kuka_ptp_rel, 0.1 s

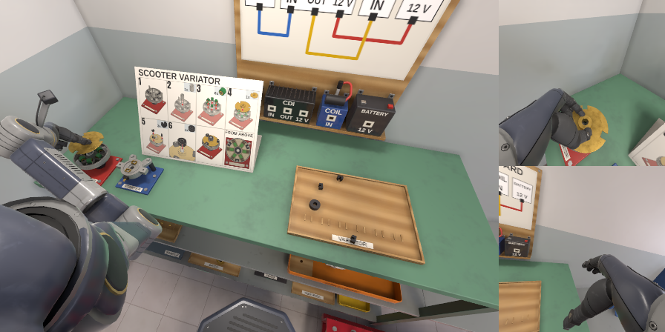R joints 97 50 -26 130 71 -100 27, 339 -408 1130, 46 15 -87, 81 -46 36, 96, tips 15 -12 123, 21 106 124, 4 106 125, -13 107 122, -28 104 102. L joints 47 38 25 86 6 -78 20, 405 662 943, 54 -10 -84, -17 -98 1, 13, tips 15 -26 124, 15 -65 125, 7 -45 62, -10 -42 56, -22 -42 51. Torso joints 568. Base. Head 18 52. Camera 104 24 1423, 59 19 -78, 31 -95 0

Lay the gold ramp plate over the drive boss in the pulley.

L: PTP_REL {A1 0.48, A2 0.48, A3 0.04, A4 -1.27, A5 -0.12, A6 0.69, A7 -0.39}
L: GRIP(0.0)
